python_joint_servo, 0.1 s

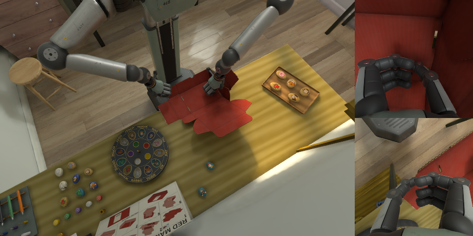R joints 77 72 -116 133 -42 -23 73, 331 -225 52, 13 30 -94, 43 84 33, 0, tips 0 0 145, 23 11 108, 0 12 108, -23 11 108. L joints 82 20 -115 100 -59 -11 76, 441 55 14, 0 -8 -100, 3 100 -8, 0, tips 0 -9 140, 23 -11 109, 0 -11 108, -23 -11 108. Torso joints 773. Base. Camera 804 -359 976, -31 13 -94, 49 87 -4
right.servo_j([1.351, 1.261, -2.027, 2.322, -0.738, -0.394, 1.268])
right.gripper.move(0.000)
right.move_thumb(0.000, 0.000, 0.145)
right.move_index(0.023, 0.011, 0.108)
right.move_middle(0.000, 0.012, 0.108)
right.move_ring(-0.023, 0.011, 0.108)
left.servo_j([1.438, 0.357, -2.010, 1.747, -1.029, -0.183, 1.319])
left.gripper.move(0.000)
left.move_thumb(0.000, -0.009, 0.140)
left.move_index(0.023, -0.011, 0.109)
left.move_middle(0.000, -0.011, 0.108)
left.move_ring(-0.023, -0.011, 0.108)
torso.move(0.773)
base.move(0.000, 0.000, 0.000)

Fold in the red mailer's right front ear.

right.servo_j([1.240, 1.336, -2.059, 2.339, -0.546, -0.424, 1.200])
right.move_middle(0.000, 0.011, 0.108)
left.servo_j([1.417, 0.339, -2.031, 1.710, -1.032, -0.186, 1.310])
left.gripper.move(0.024)
left.move_thumb(0.000, 0.032, 0.154)
left.move_index(0.023, -0.012, 0.109)
torso.move(0.772)
